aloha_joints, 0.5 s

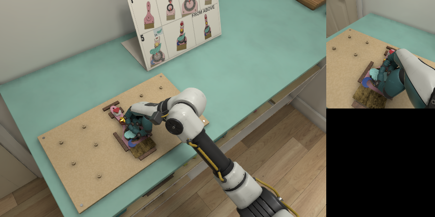R joints 29 28 94 47 -75 18, 585 -308 25, 5 46 -89, 100 -8 1, 0, tips 18 40 105, 19 51 106, 7 44 64, -10 41 57, -21 40 52. Torso joints 272. Base. Camera 343 -71 670, 29 -48 -83, -76 -64 10
[0.508, 0.494, 1.644, 0.814, -1.316, 0.319, 0.00, 0.018, 0.040, 0.105, 0.019, 0.051, 0.106, 0.007, 0.044, 0.064, -0.010, 0.041, 0.057, -0.021, 0.040, 0.052, 0.272, 0.000, 0.000, 0.000]

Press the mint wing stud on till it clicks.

[0.497, 0.514, 1.836, 0.693, -1.415, 0.617, 0.37, 0.014, 0.010, 0.117, 0.015, 0.083, 0.117, 0.007, 0.043, 0.071, -0.010, 0.040, 0.065, -0.021, 0.040, 0.056, 0.272, 0.000, 0.000, 0.000]
